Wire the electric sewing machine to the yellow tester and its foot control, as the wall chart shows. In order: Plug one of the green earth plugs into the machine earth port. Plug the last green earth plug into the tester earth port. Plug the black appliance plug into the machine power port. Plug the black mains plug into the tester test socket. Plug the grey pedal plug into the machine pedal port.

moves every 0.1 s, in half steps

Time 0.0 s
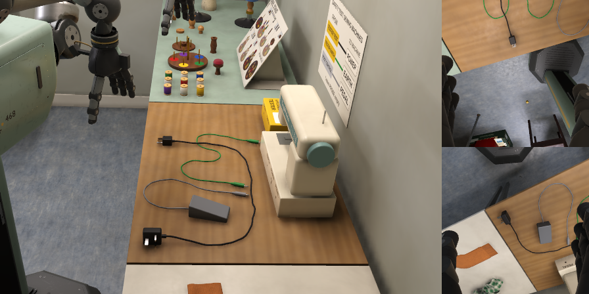C533 R441650523499600501532499595126t500425645i523574647m500574647r477574647e405568454 L473631615499600500467500406126t500576645i523426647m500426647r477426647e400564634

R497498499 L497498499
Li500498499r500498499
Li500490495r500490495
Li500486493r500486493
Li500480489r500480489
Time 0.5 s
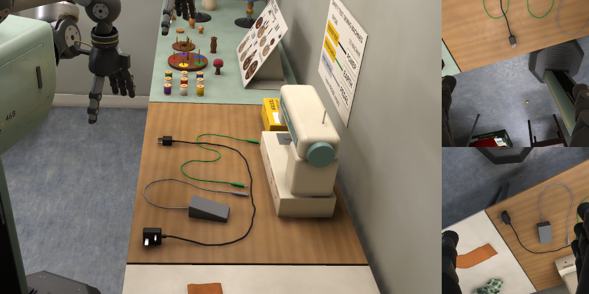C533 R441650523499600501532500595126t500425645i523574647m500574647r477574647e405568455 L473632615499600500467500405126t500576645i523416642m500426647r477416642e400564634

Li500485491r500485491
Li500487491r500487491
Li500491492r500491492
hold
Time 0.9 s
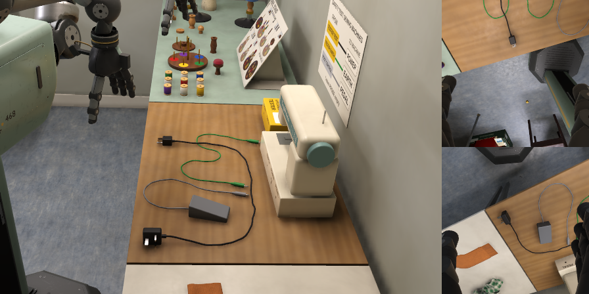C533 R441650523499600501532500595126t500425645i523574647m500574647r477574647e405568455 L473632615499600500467500405126t500576645i523400631m500426647r477400631e400564634

Li500496497r500496497
Ri500503499r500503499
Ri500511495r500511495
Ri500517491r500517491
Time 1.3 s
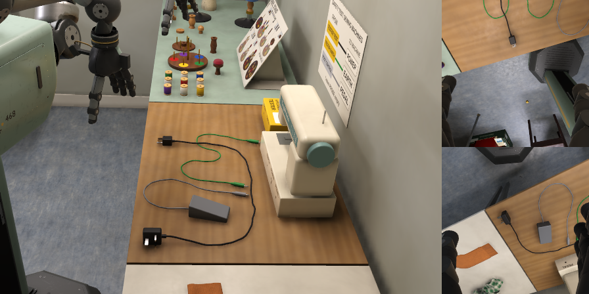C533 R441650523499600501532500595126t500425645i523579644m500574647r477579644e405568455 L473632615499600500467500405126t500576645i523397629m500426647r477397629e400564634

Ri500521487r500521487
Ri500517489r500517489
Ri500512492r500512492
Ri500507494r500507494
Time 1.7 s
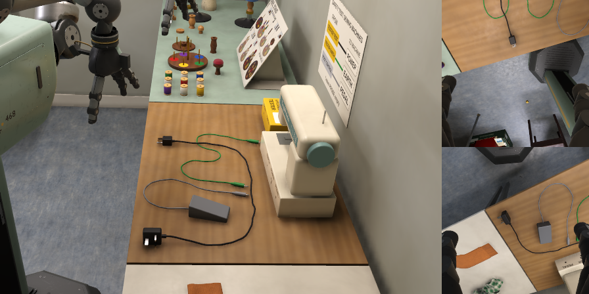C533 R441650523499600501532500595126t500424645i523600632m500574647r477600632e405568455 L473632615499600500467500405126t500576645i523397629m500426647r477397629e400564634

Ri500504496r500504496
hold
hold
L496502502499496498500
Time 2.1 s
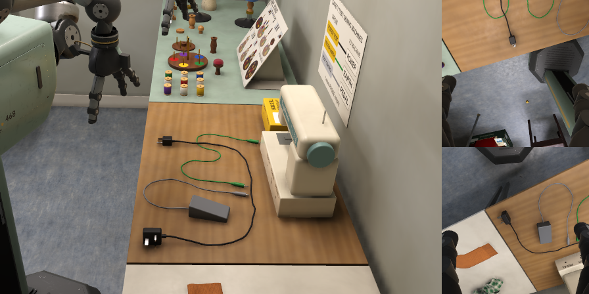C533 R441650523499600501532500595126t500424645i523602629m500574647r477602629e405568455 L473632615499600500468500405126t500576645i523397629m500426647r477397629e400564634

L499508507497490499500
L500516515496484500500
L502524521495480498500
R497500499 L502532525493474499500e497526534
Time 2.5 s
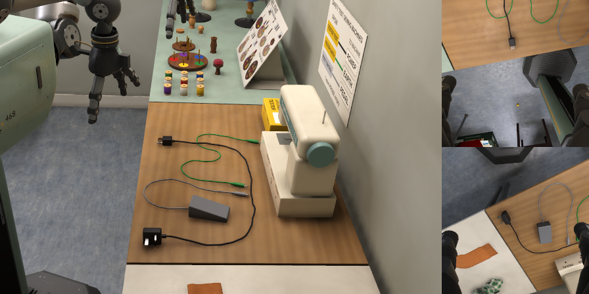C533 R441650523499600501532500595126t500424645i523602629m500574647r477602629e405568455 L474636618501600496480496402126t500576645i523397629m500426647r477397629e400568639

L503540527491468500500e499530538
L507548525488462498500e501542548
L508558523487458499500e503550553
L510566518486456502500e508558553
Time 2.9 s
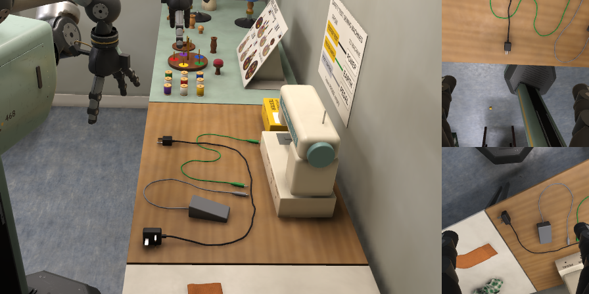C533 R441650523499600501532500595126t500424645i523602629m500574647r477602629e406568454 L476648624503599487510487401126t500576645i523397629m500426647r477397629e400577649

L511574510484454503500e512566554
L513582501483452505500e514572553
L514588487482450508500e520578550
L517592473481448511500e524582546
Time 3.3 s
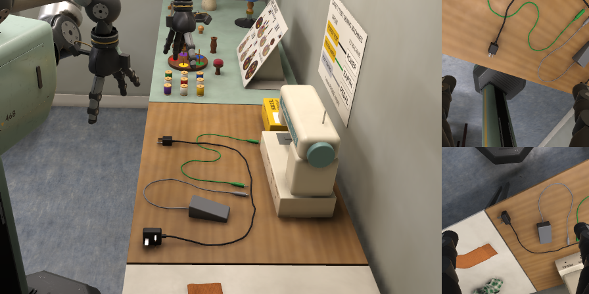C533 R441650523499600501532500595126t500424645i523602629m500574647r477602629e405568454 L480667622504597475545476414126t500576645i523397629m500426647r477397629e403592660

L519594459479448511500e529588542
L517592445478448514500e534590533
L517588427477450517500e541590524
L514586411478452520500e549594518
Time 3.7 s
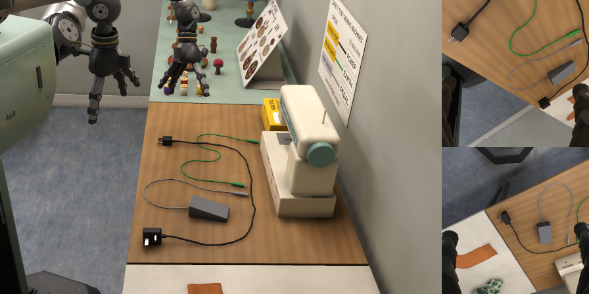C533 R441650523499600501532500595126t500424645i523602629m500574647r477602629e405568454 L484687609505592460577471443126t500576645i523397629m500426647r477397629e410612668

L513578399479454522500e556592508
L511568389479456522500e556586500
L504558383481458521500e557582491
L497548377482462523500
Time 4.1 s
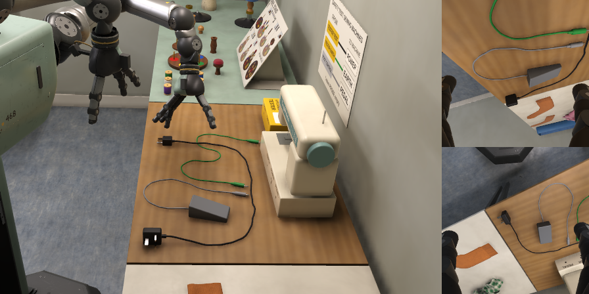C533 R441650523499600501532500595126t500424645i523602629m500574647r477602629e405568454 L486701583504586448595480474126t500576645i523397629m500426647r477397629e423631668

L494538376482466525500
L487532379485468526500
L482524383486472523500e558550468
L479514391487474521500e553538466
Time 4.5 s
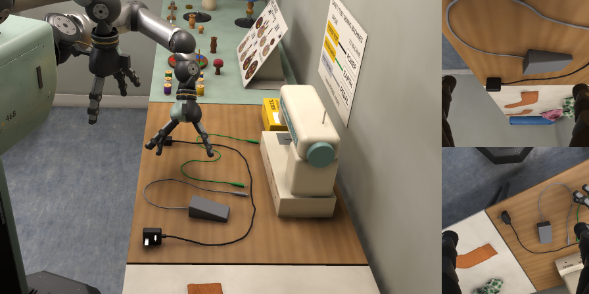C533 R441650523499600501532500595126t500424645i523602629m500574647r477602629e405568454 L483707558501580440600497498126t500576645i523397629m500426647r477397629e436644662

L475508397490476522500e550532465
L472506410492480521500e546528465
L474502420493484518500e543524464
L474500430494486516500e536522467
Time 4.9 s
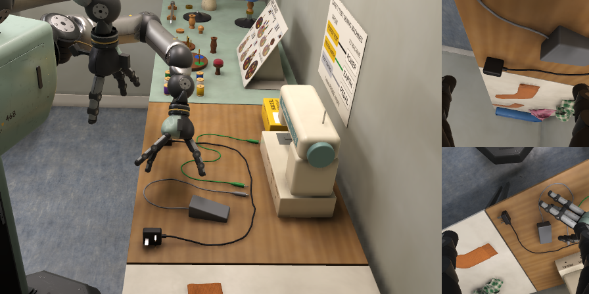C533 R441650523499600501532500595126t500424645i523602629m500574647r477602629e405568454 L478709538498576435598513512126t500576645i523397629m500426647r477397629e447650654

L477500442496488511500e529516472
L479498457497492508500e522508480
L482498469497494508500e517504484
L489498481498496505500
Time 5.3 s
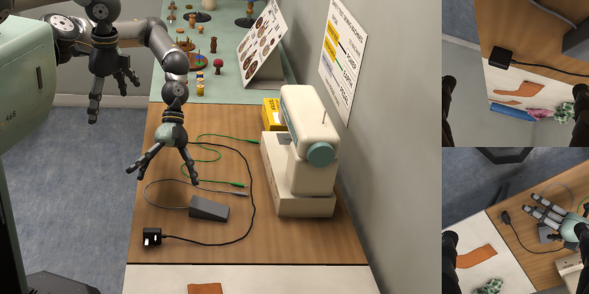C533 R441650523499600501532500595126t500424645i523602629m500574647r477602629e405568455 L474709530497574433596520518126t500576645i523397629m500426647r477397629e452652649

L494498492
hold
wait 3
L497498497
hold
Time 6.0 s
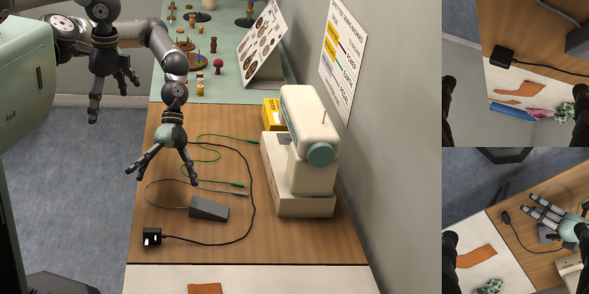C533 R441650523499600501532500595126t500424645i523602629m500574647r477602629e405568455 L474708529497574433596520518126t500576645i523397629m500426647r477397629e452653648

hold
hold
B502503504
B509510513
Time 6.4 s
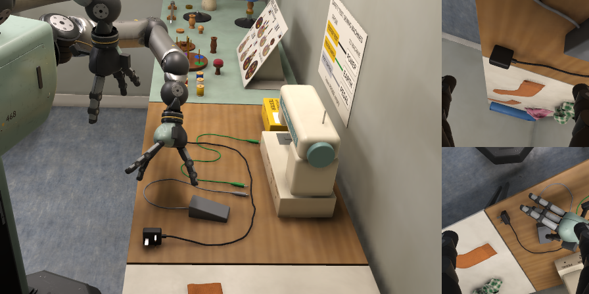C533 R442650524500600501531499595126t500424645i523602629m500574647r477602629e406568455 L474708530497574433596520518126t500576645i523397629m500426647r477397629e452653649

L499498503 B518520526
B526530539
B531538548
B535544555
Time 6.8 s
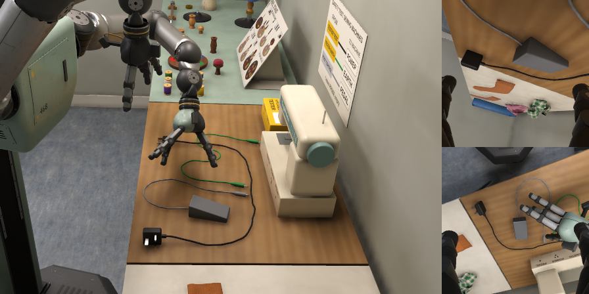C533 R459651544499600501519499598126t500424645i523602629m500574647r477602629e428569469 L490709555506574433593520530126t500576645i523397629m500426647r477397629e453653667

B538548560
B539549562
B538548561
B534543555
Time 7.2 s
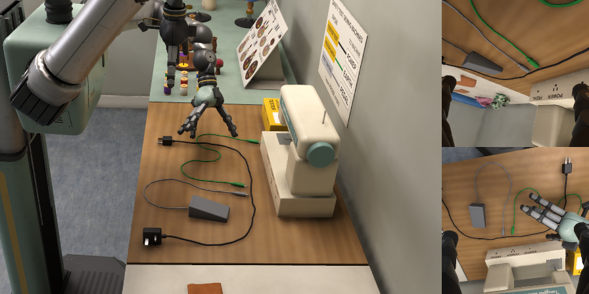C533 R477651579499600500501500600126t500424645i523602629m500574647r477602629e461568498 L506709595518574435586520547126t500576645i523397629m500426647r477397629e449653698

B529536547
B524529537
B517520526
B508509513
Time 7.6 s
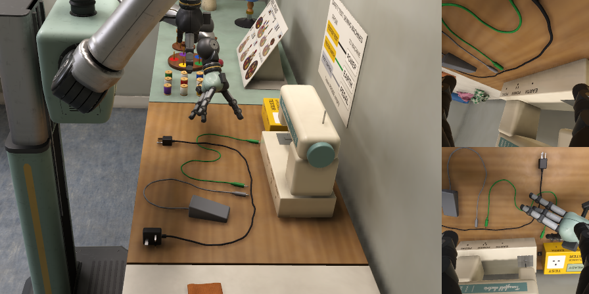C533 R485650599499600500491500600126t500424645i523602629m500574647r477602629e479568519 L512708618524574437581520555126t500576645i523397629m500426647r477397629e444653716

hold
hold
hold
hold
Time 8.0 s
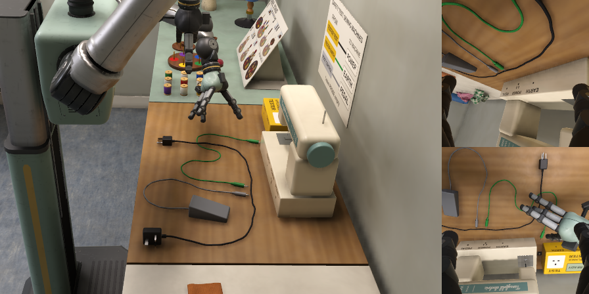C533 R484650597499600501491499600126t500424645i523602629m500574647r477602629e479568520 L511708616524574438581520555126t500576645i523397629m500426647r477397629e443653717

hold
hold
hold
hold
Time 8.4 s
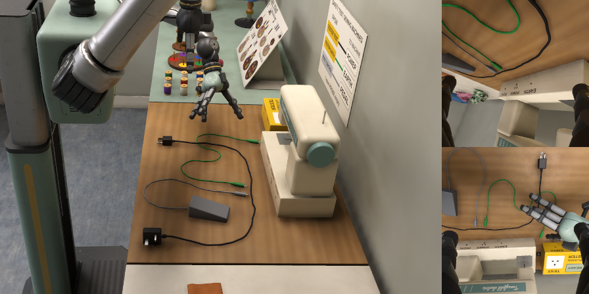C533 R484650598499600500490500600126t500424645i523602629m500574647r477602629e479568521 L511708617524574437581520555126t500576645i523397629m500426647r477397629e443653717

hold
R499502492t500501500 L499500494503500501500t500499500m500501500
R498508486501500502500t500504500m500496500 L502502490t500496500m500504500
R498514475500502504500t500507500m500493500 L503504486503500503500t500493500m500508500
